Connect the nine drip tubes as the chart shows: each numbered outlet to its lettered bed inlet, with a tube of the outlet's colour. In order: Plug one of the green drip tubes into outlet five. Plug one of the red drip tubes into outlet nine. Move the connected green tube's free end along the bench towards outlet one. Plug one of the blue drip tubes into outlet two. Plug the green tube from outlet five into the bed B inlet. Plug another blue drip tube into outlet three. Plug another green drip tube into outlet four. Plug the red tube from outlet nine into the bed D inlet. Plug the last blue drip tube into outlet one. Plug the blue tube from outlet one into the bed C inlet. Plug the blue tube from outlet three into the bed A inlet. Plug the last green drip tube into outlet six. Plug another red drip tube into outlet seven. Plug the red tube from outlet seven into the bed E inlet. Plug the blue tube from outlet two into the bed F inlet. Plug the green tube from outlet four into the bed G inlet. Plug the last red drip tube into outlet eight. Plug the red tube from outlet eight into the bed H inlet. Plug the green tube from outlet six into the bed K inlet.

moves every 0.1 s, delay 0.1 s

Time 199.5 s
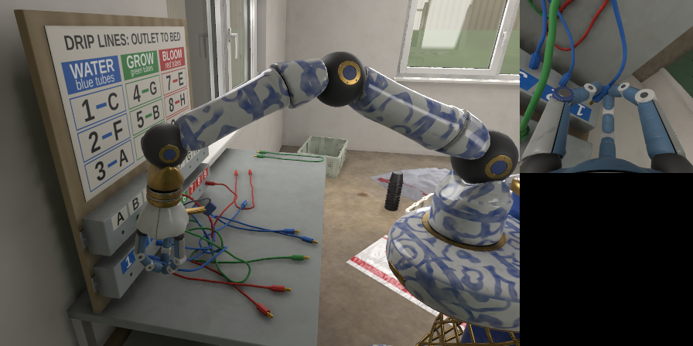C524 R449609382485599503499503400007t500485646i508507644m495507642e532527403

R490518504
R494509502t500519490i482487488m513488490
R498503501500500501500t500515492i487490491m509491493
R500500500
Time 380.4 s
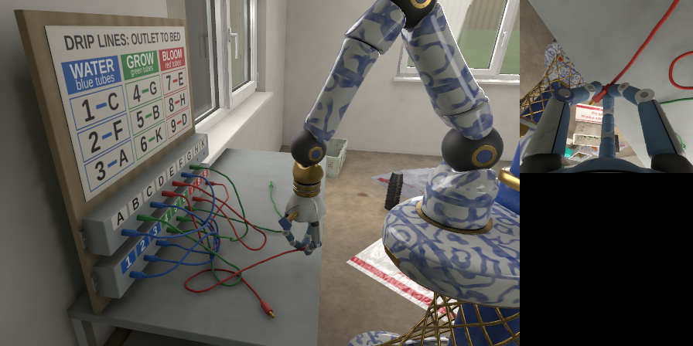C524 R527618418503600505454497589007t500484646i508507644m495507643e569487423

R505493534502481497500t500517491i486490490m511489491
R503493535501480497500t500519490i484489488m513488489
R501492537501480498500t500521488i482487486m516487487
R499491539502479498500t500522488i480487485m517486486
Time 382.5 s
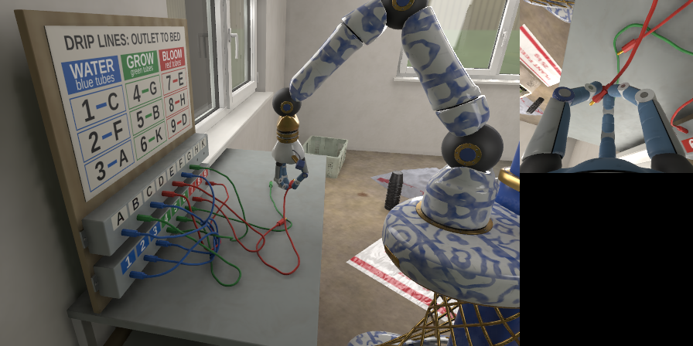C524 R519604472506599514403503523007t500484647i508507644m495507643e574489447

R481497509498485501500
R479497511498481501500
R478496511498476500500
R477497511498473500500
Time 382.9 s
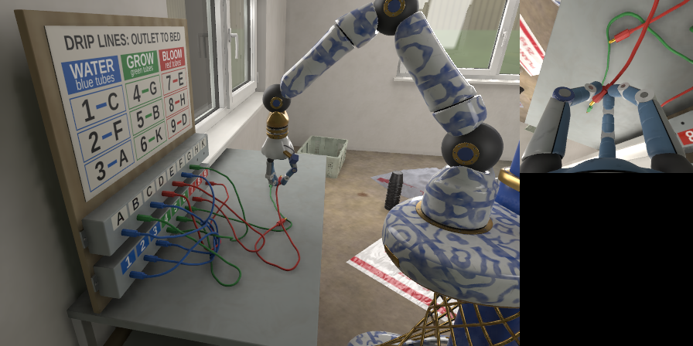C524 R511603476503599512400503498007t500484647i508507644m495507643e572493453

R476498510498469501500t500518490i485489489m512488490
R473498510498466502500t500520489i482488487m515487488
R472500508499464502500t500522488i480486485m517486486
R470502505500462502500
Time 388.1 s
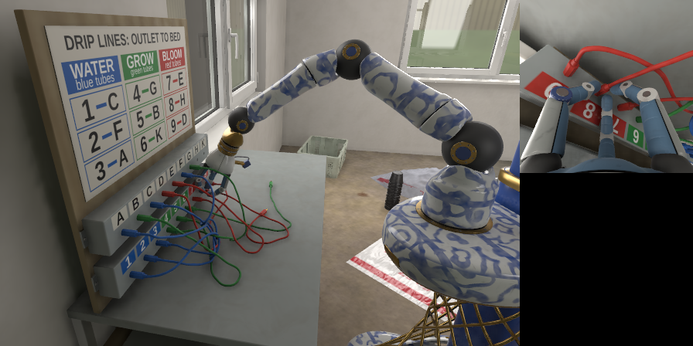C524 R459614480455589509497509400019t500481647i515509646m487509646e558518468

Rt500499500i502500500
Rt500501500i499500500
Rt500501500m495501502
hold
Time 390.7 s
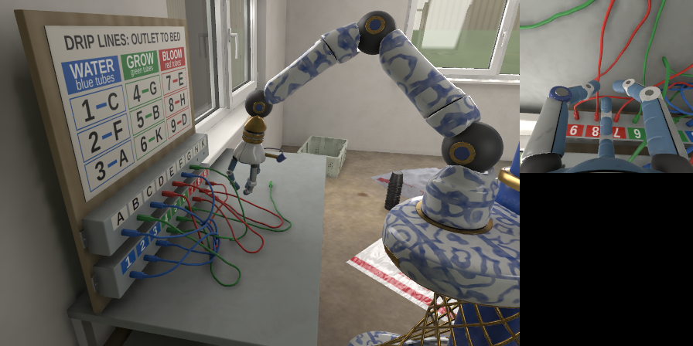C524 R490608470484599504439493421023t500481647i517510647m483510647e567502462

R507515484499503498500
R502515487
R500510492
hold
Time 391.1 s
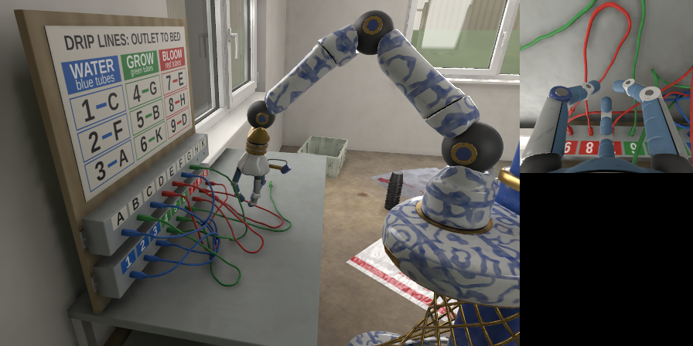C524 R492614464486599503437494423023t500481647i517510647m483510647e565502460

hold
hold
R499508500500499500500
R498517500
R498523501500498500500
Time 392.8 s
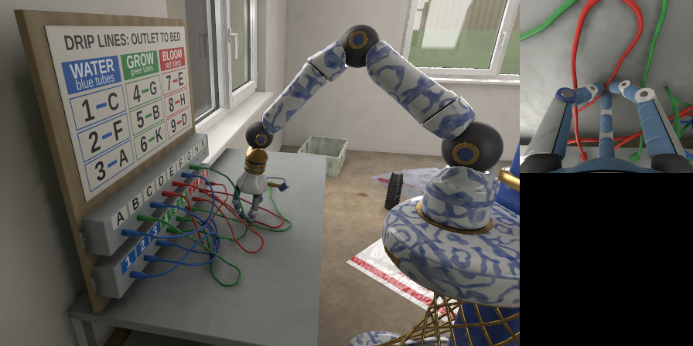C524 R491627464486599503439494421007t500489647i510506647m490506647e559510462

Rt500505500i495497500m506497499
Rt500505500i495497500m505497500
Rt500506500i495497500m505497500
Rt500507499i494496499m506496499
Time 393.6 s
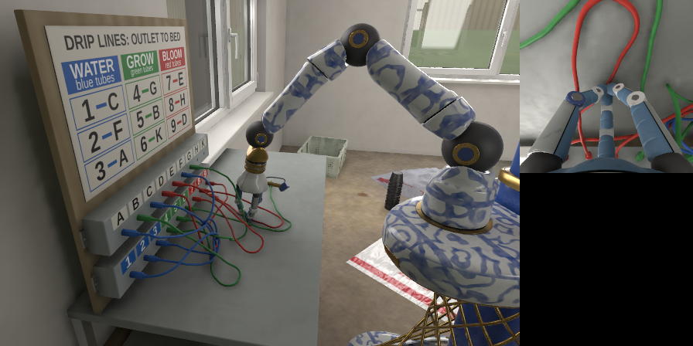C524 R492626465487599504430494429000t500495648i506504649m495504649e559508460

R503498503500518499500
R503499503500519499500
R503499503500519500500i474485480
R503499503500519500500
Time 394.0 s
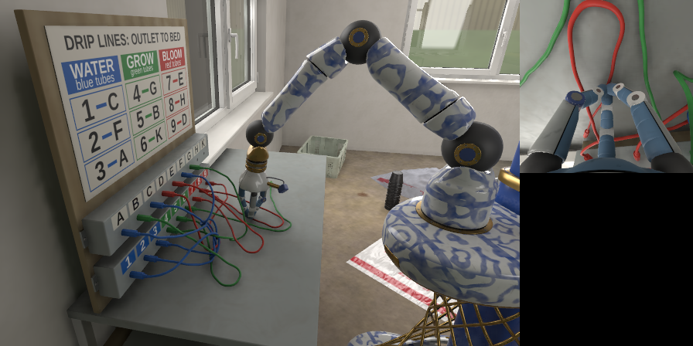C524 R493626467490599507413494451000t500495648i506504649m495504649e557507456

R503500503500518500500m526484479e498499495
R503500503500518500500
R503500503501519500500
R503500503501519500500
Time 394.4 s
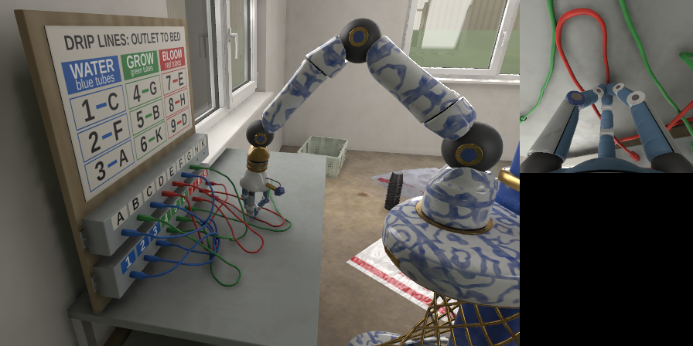C524 R495626468492599510403494477000t500495648i506504649m495504649e556506453

R504500504501519500500
R504499505501518500500
R503499503500513500500
R502500501500506500500
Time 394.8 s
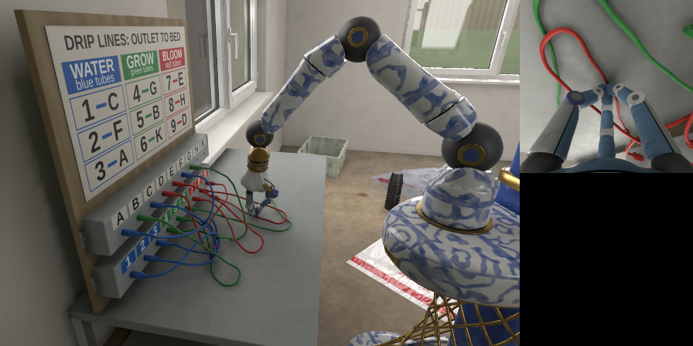C524 R496626470494599512400494502000t500495648i506504649m495504649e555506450

hold
hold
R500500500500500500500
hold
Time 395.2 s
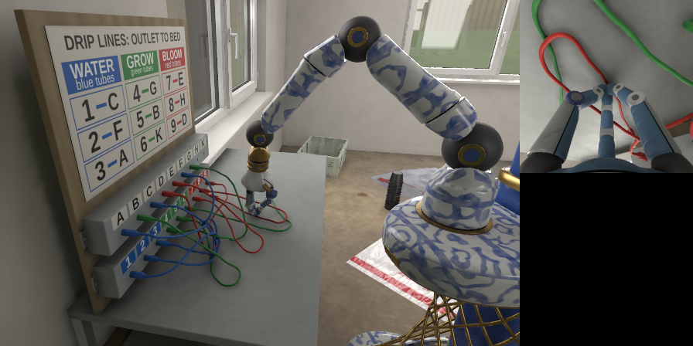C524 R496626470494599513400494503000t500495648i506504649m495504649e555505450

hold
hold
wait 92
R499499501493500497500
R499499502487500494500t500516490i479487484m521486483
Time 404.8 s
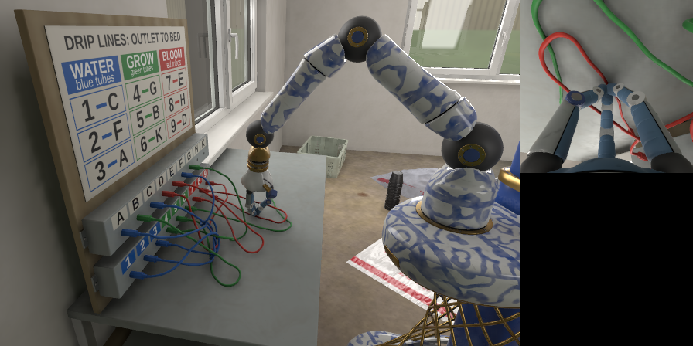C524 R496626470495599512400495503000t500495648i506504649m495504649e555506452

R500499503490500496500t500502495i493496492m506495492
R500500500496500499500t500489498i507504497m492503497
R500502499t500487499i510506498m489506498
R500504501t500489501
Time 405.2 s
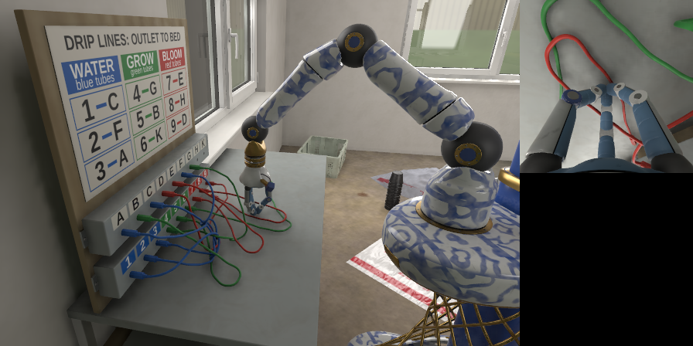C524 R496626470500600500400500503003t500489645i508504646m492504646e556510457

R500505501m493504501
R500505500i503502501
hold
Ri503502502
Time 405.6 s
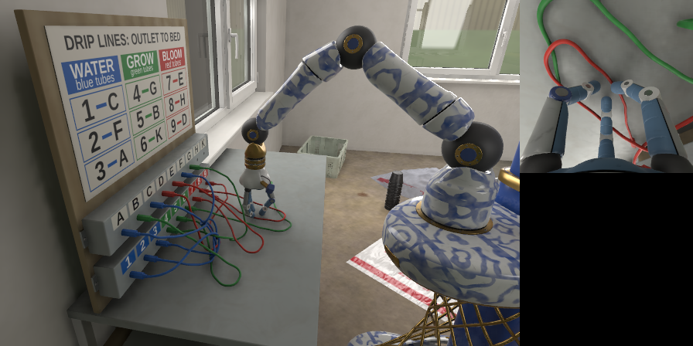C524 R496627470499600500400499504020t500481647i514508645m484509646e555510458

Ri504502503
Ri505503503
R500502500
R500499499i505504503
R499496498i506504504
R497496495
R496498493
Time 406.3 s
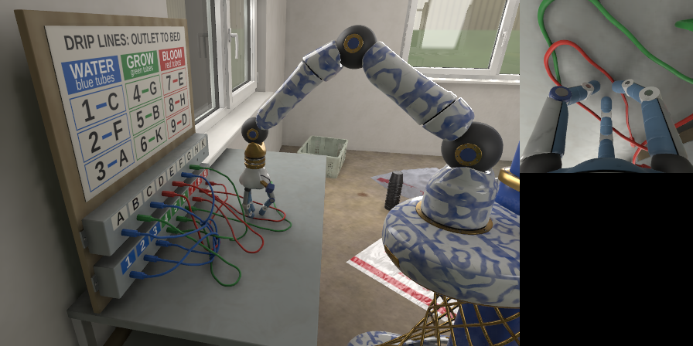C524 R496626469500600500400500504023t500481647i518511648m484509646e555510457

R497502495i498499499
R498505497i497498498
R499506499
R500505500
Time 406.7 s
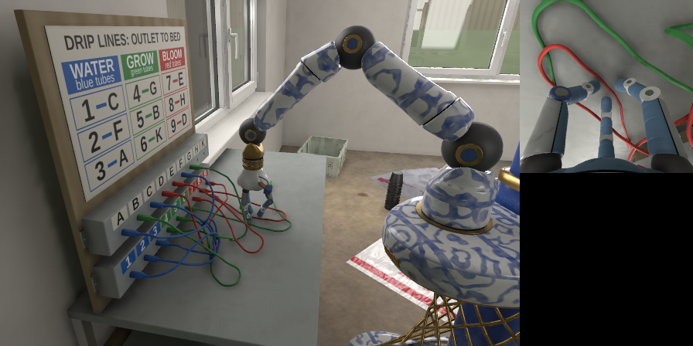C524 R495627467500600500400500504023t500481647i518510647m484509646e554511456

R501504501
hold
hold
Rt500504500i496497500m504498500
hold
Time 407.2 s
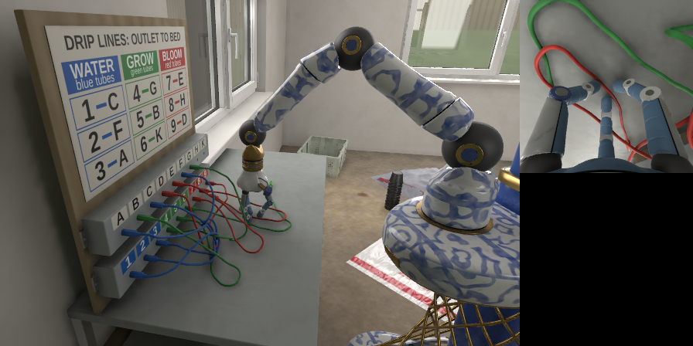C524 R495627467499600500400499503022t500481646i517510647m484509646e554511456

Rt500505500i496497500
Rt500505500i496498500m504498500
Ri496498500m504498500
Rt500505500i496498500m504497500
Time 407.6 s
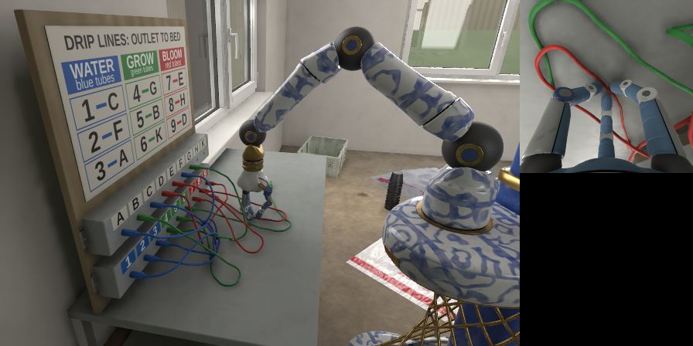C524 R495627467500600500400500504012t500487646i513507646m488507646e554511456

Rt500505500i496498500m504497500
Ri496498500m504497500
Rt500505500i496498500m504498500
Rt500505500i496497500m504498500
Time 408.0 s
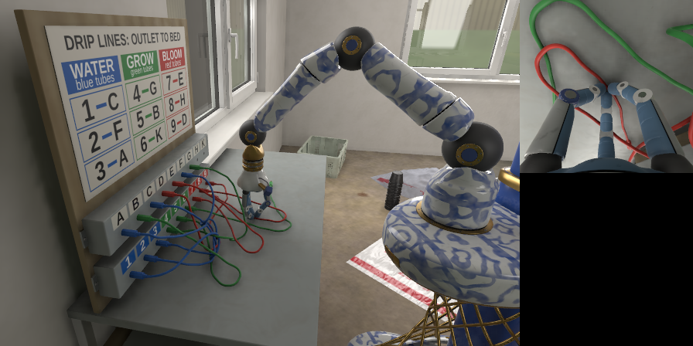C524 R495627467500600500400500504003t500491647i509506647m493504647e554511456

Rt500506500i495497500m505497500
Rt500506499i495497499
Rt500507499i494496499m506496499
Rt500503498i493496498
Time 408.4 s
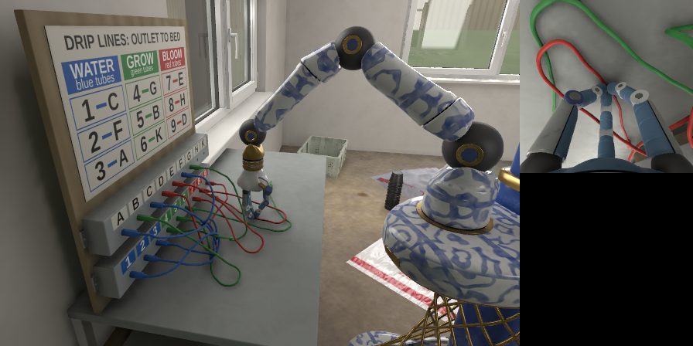C524 R495627467500600500400500503000t500493648i508505648m494503648e554511456

Rt500503498i492496498
Rt500508496i492496495m508496495
Rt500513494i487493492m513493492
Rt500517492i482491488m518491488
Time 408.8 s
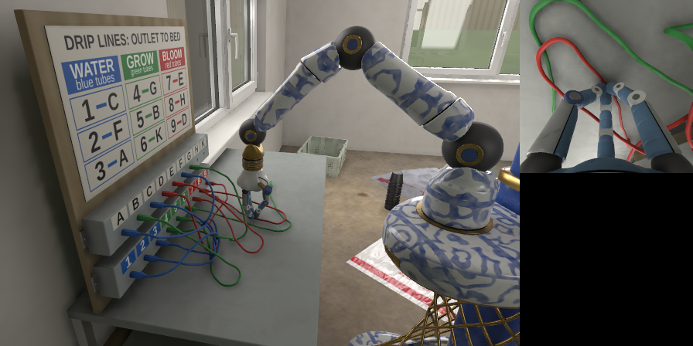C524 R494627467499600500400499504000t500493648i507503649m494502649e554510456

Rt500517491i482490488m518490488
hold
R500504500
R500501500
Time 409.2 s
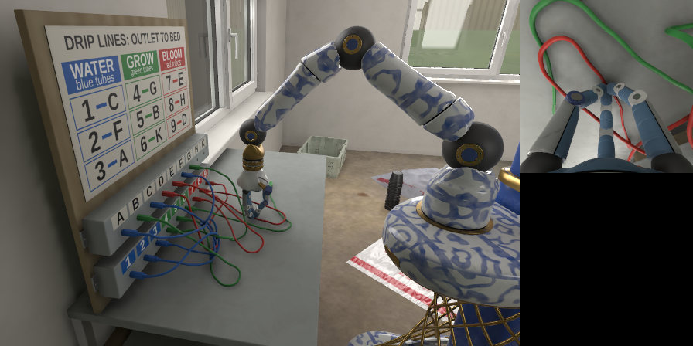C524 R495627468499600500400499504000t500494648i507504648m495503648e554510456

R500498500
R500494500
R500493500
hold
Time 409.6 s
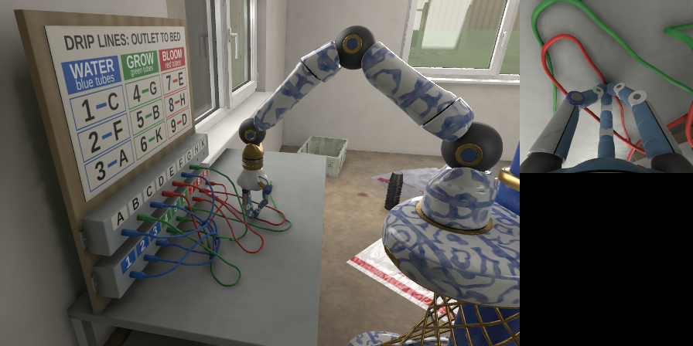C524 R495625468500600500400500504000t500494648i507504648m495503649e555509456

R500499500
hold
hold
R503496496
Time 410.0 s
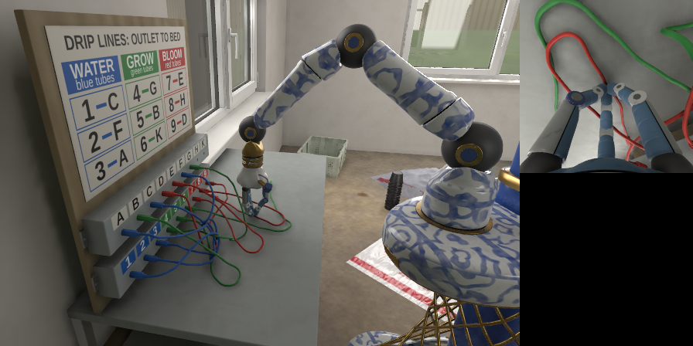C524 R495625468500600500400500504000t500494648i507504648m495503649e555509456

R506493492
R508491489
R508490489
R509487489
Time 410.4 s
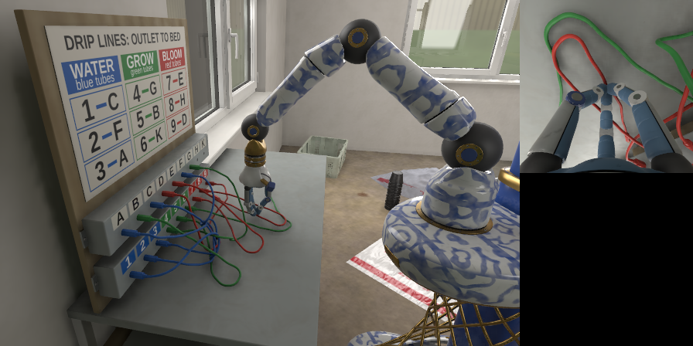C524 R497622464500600500400500504000t500494648i507504648m495503649e558505453

R510484489
R510481489
R510478490
R510475491e516484495
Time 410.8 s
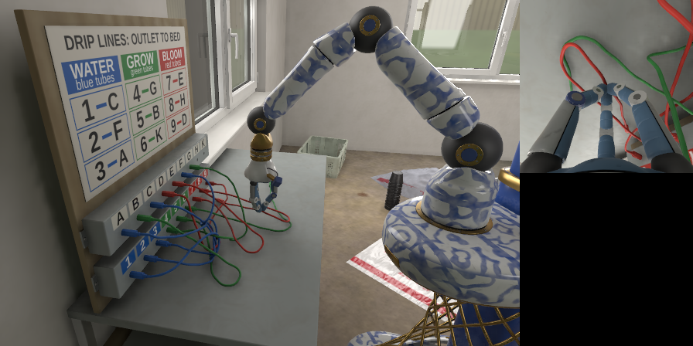C524 R501615459499600500400499503000t500494648i507504648m495503649e563498449

R510473492
R510470493
R509467494
R508464497
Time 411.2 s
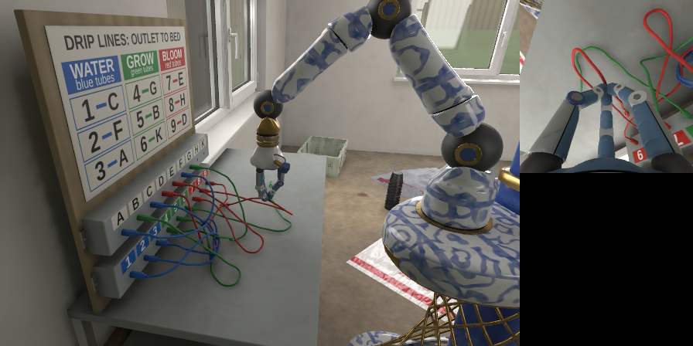C524 R506602456499600501400499504000t500494648i507504648m495503649e571490446

R505462500
R503459504
R502458506
R500458508
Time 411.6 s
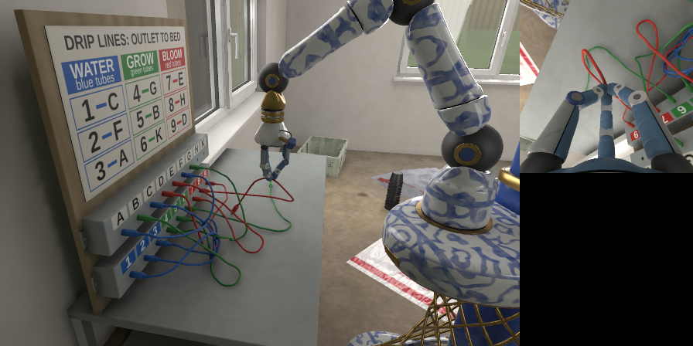C524 R508585456499600500400499504000t500494648i507504648m495503649e579484442

R499461509
R500469507
R500479505
R500489503
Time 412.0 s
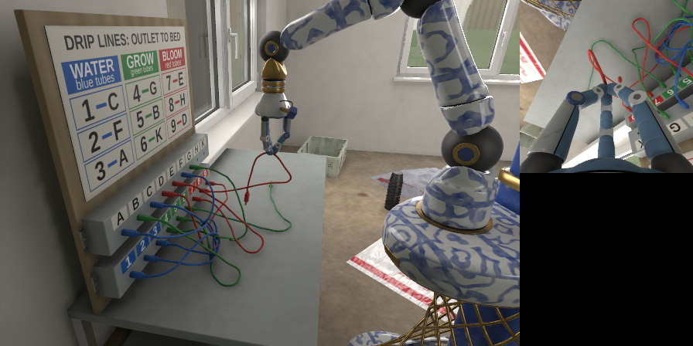C524 R508570459500600500400500504000t500495648i507504648m495503649e583482440

Rt500515492
R500500500i484490489
hold
Rt500502499i498498499m502498498
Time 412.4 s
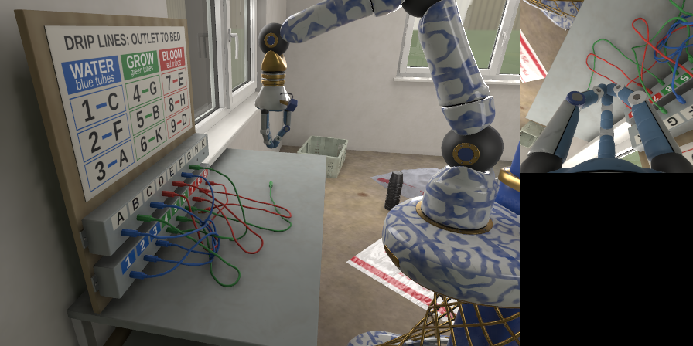C524 R508568460500600500400500504000t500495648i506504648m495504649e583482440

hold
hold
Rt500502498
Rt500503498
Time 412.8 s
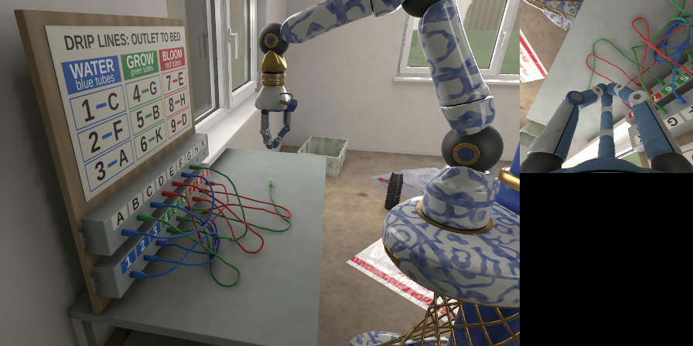C524 R508569460500600500400500504000t500493649i507504648m493505649e583482440

Ri496497498
Rt500504498i495497497m505496497
hold
hold
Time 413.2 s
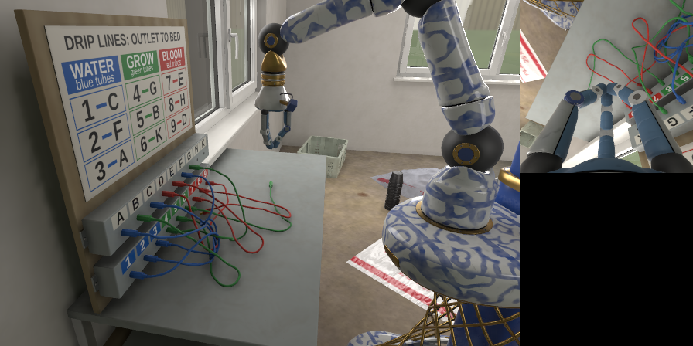C524 R508569460500600500400500504000t500493648i507504648m494504648e583482440

Rt500505498i495497497
Rm506496497
hold
Rm505496497
Rt500504498m505497497
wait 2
Rm505496497
Rt500505498
Rt500504497
Rm505497497
hold
Rt500506497i493497496m507496496
hold
R498504501499497500500t500504498i495498497m505497497
R494511502499492501500t500496499i502501498m498501498
R489518504499484504500t500490499i508505499m492504498
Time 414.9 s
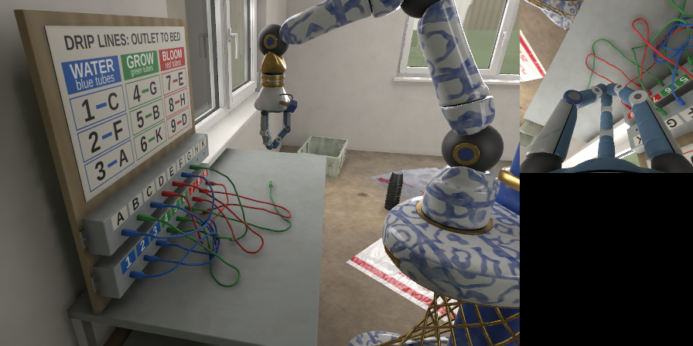C524 R507571460499600499400499498000t500492647i507504647m493504648e582483441

R486523505498476506500t500488499i509506499m491505499
R485527505498470507500t500491500e493511522
R484528506499465509500
R484527506500463510500t500500501i502500500
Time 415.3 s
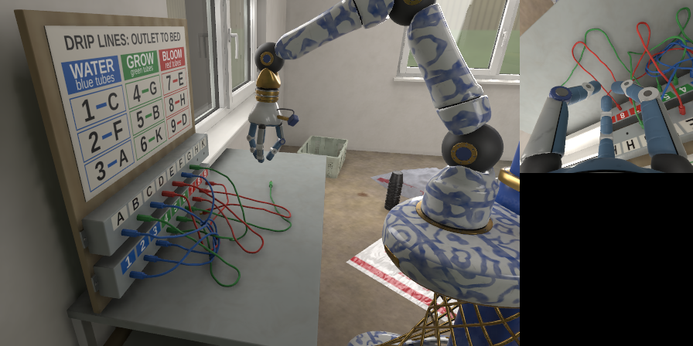C524 R500582463491599495410490457020t500481646i515510646m485509647e579488450

R484526505501463511500t500501500
R484527505501464511500
R485528505502465511500
R485528505503469511500
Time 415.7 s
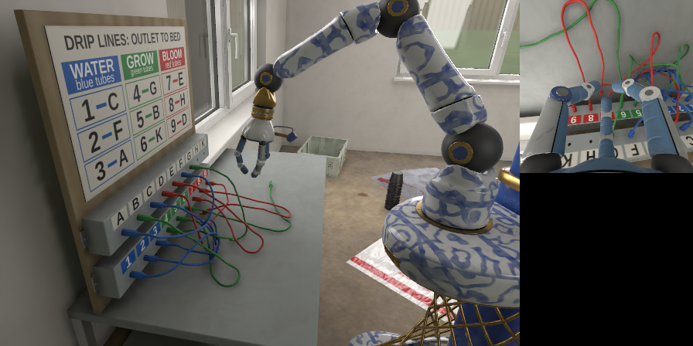C524 R493594465480597489448480417020t500482646i516509646m484509647e576495461

R486526503503475509500
R488525501502484506500
R490527500501492504500
R492525498
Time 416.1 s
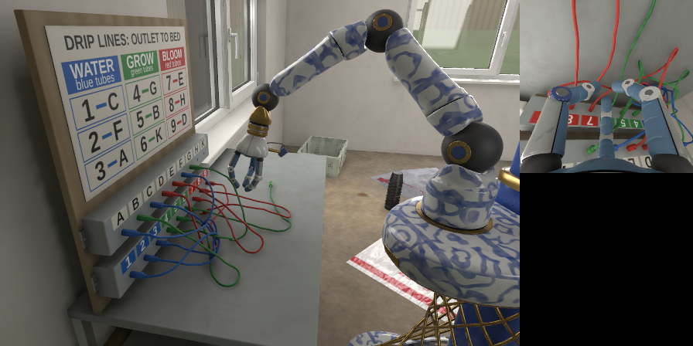C524 R487605465475596485474479406020t500482646i516509646m484509647e572503468

R494521498
R496514498501500500500
R499506499
hold
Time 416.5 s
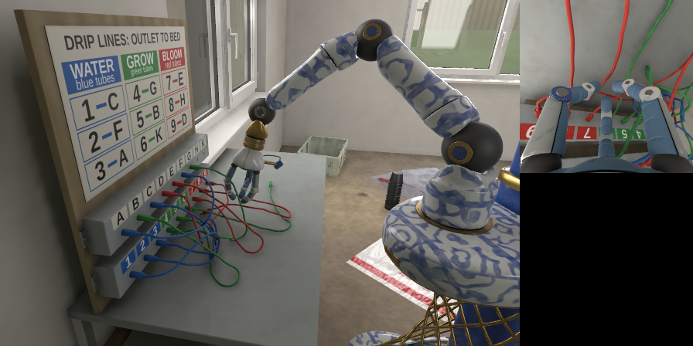C524 R485612465475596486474479406020t500482646i516509646m484509647e568507469

hold
R500501500
R498507499
R497513498
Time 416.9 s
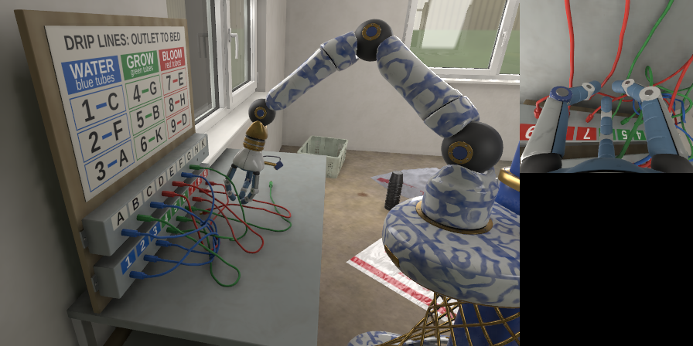C524 R485613464474596486474479406020t500482646i516509646m484509647e568507469

R496515498
R497512498
R498507498
hold
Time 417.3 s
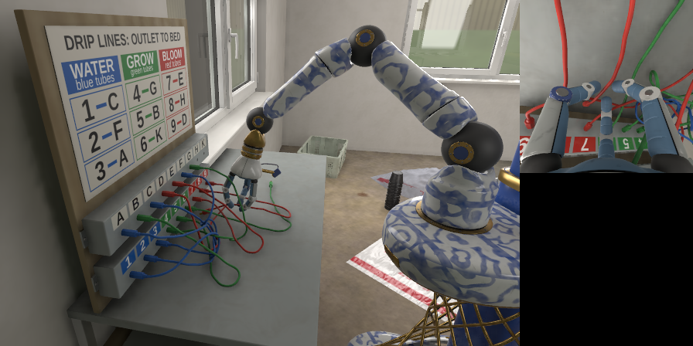C524 R484618464475596486474479406020t500482646i516509646m484509647e565510469

hold
Rt500502500i498499500m503498500
Rt500504500i496498500m504497500
Rt500504500m504497500
Rt500504500i496498500m505497499
